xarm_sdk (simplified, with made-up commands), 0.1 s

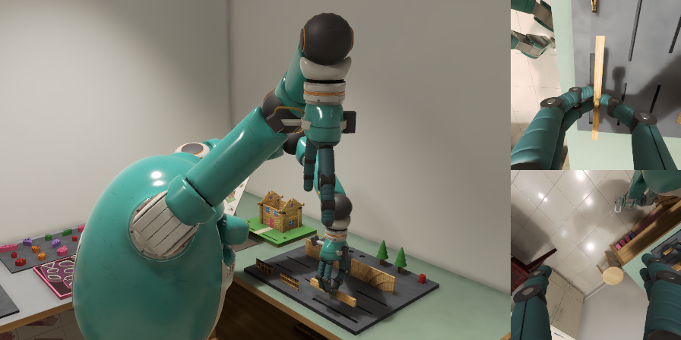R 307 -437 525, 0 0 -100, 0 100 0, 126, tips 0 -75 146, 12 74 147, -12 74 147. L 424 102 70, -3 -4 -100, 78 63 -5, 5, tips 0 13 145, 12 -9 146, -12 -9 146. Base. Camera 200 -1184 789, 1 96 -28, 100 -1 0
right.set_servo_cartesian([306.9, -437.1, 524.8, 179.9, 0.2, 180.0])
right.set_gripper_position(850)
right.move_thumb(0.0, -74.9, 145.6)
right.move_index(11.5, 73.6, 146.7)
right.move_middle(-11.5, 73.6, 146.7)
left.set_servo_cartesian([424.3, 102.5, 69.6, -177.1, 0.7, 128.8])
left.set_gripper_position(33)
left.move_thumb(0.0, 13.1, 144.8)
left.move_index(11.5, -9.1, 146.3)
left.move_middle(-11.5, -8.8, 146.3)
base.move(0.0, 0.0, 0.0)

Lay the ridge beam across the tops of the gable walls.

right.set_servo_cartesian([306.7, -436.6, 524.9, 179.9, 0.2, 180.0])
left.set_servo_cartesian([414.8, 152.6, 86.3, -177.0, 0.5, 128.9])
left.set_gripper_position(0)
left.move_thumb(0.0, 1.8, 139.7)
left.move_index(11.5, 0.7, 142.4)
left.move_middle(-11.5, 0.0, 142.4)
base.move(0.1, 0.0, 0.0)
